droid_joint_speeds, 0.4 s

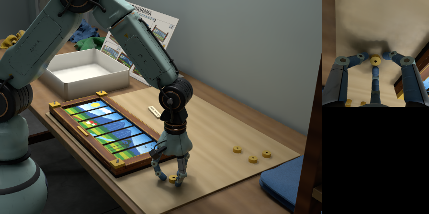R joints 45 24 109 12 39 -133, 308 -330 824, 1 0 -100, 20 98 0, 39, tips 0 -27 147, 24 14 146, -24 14 147. Torso joints 177. Base. Camera -339 -1215 1561, 51 75 -43, 83 -55 2

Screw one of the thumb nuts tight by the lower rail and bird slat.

[0.00, 0.00, 0.00, 0.00, 0.00, 0.00, 0.79, 0.000, 0.013, -0.002, -0.011, -0.006, -0.002, 0.012, -0.008, 0.000, 0.000, 0.000, 0.000, 0.000]
